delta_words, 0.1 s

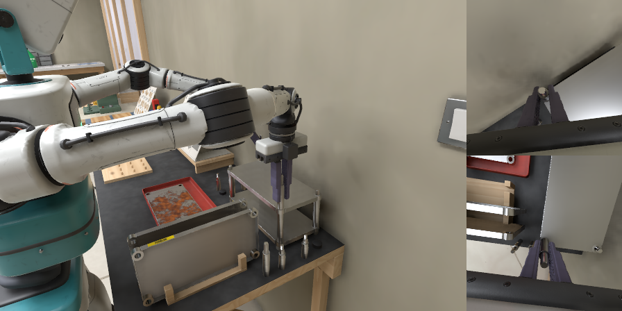R 111 398 662, 0 100 0, 88 0 47, 18. L 94 392 991, 52 85 3, 5 0 -100, 18. Base. Camera 582, -2 38 92, 100 5 0

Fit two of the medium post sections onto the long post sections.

R up 2 tipaway 0 close 18 L right 2 down 14 close 18 B500500500
